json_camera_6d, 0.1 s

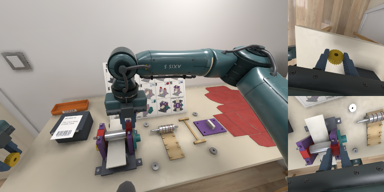R -52 97 359, -2 82 57, 98 -9 17, 21. L -422 200 333, 0 81 58, -19 -57 80, 37. Base. Head -8 35. Camera 1305, 0 -82 -57
{"right": {"position": [-0.052, 0.097, 0.359], "rotation": [-0.190, -0.567, 0.801, 0.982, -0.094, 0.167], "gripper": 0.021}, "left": {"position": [-0.422, 0.200, 0.333], "rotation": [-0.982, 0.112, -0.155, -0.191, -0.569, 0.800], "gripper": 0.037}, "base": [0.000, 0.000, 0.000], "head": [-0.139, 0.609]}

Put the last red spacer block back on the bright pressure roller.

{"right": {"position": [-0.051, 0.100, 0.362], "rotation": [-0.191, -0.567, 0.801, 0.981, -0.098, 0.165], "gripper": 0.000}, "left": {"position": [-0.422, 0.199, 0.333], "rotation": [-0.982, 0.111, -0.155, -0.191, -0.569, 0.800], "gripper": 0.000}, "base": [0.000, 0.000, 0.000], "head": [-0.140, 0.608]}
